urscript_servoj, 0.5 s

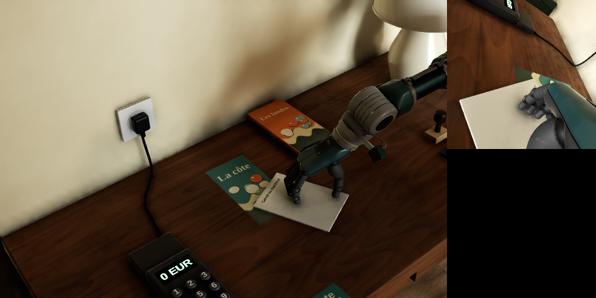R joints 86 68 -92 107 68 -51 31, 567 -253 918, 1 0 -100, 97 26 1, 69, tips 15 5 124, 21 89 126, 4 89 125, -12 89 122, -27 92 108. Torso joints 659. Camera 579 653 1758, 15 -77 -62, -99 -15 -6
servoj([1.4939, 1.1884, -1.6119, 1.8613, 1.1788, -0.8899, 0.5446])
rq_move(73)
set_thumb([0.015, 0.005, 0.124])
set_index([0.021, 0.089, 0.126])
set_middle([0.004, 0.089, 0.125])
set_ring([-0.012, 0.089, 0.122])
set_little([-0.027, 0.092, 0.108])
set_torso([0.659])

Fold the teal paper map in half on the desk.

servoj([1.4838, 1.2165, -1.6093, 1.9526, 1.1800, -0.8913, 0.5217])
rq_move(71)
set_index([0.021, 0.089, 0.125])
set_middle([0.004, 0.090, 0.125])
set_ring([-0.012, 0.090, 0.122])
set_little([-0.027, 0.091, 0.108])
